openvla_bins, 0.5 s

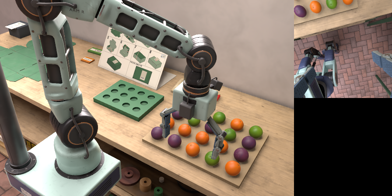R 117 131 836, 0 83 56, 83 32 -46, 138. Base. Camera 842, 0 -83 -56

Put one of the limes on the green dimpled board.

139 134 152 128 136 133 181 128 128 128
